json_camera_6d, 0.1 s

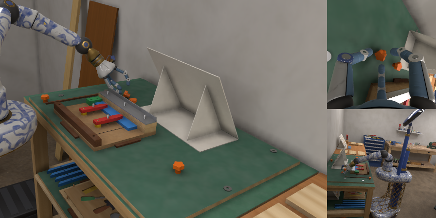R -192 -100 1548, 62 70 36, 48 2 -87, 48, tips 0 -32 146, 28 16 146, -27 16 147. Base. Camera 593, 8 -92 -39
{"arm": {"position": [-0.192, -0.100, 1.548], "rotation": [0.619, -0.714, 0.327, 0.484, 0.019, -0.875], "gripper": 0.048, "thumb": [0.000, -0.032, 0.146], "index": [0.028, 0.016, 0.146], "middle": [-0.027, 0.016, 0.147]}, "base": [0.000, 0.000, 0.000]}

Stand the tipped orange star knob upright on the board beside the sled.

{"arm": {"position": [-0.193, -0.101, 1.550], "rotation": [0.620, -0.744, 0.248, 0.361, -0.010, -0.932], "gripper": 0.048, "thumb": [0.000, -0.032, 0.146], "index": [0.028, 0.016, 0.146], "middle": [-0.028, 0.016, 0.147]}, "base": [0.000, 0.000, 0.000]}
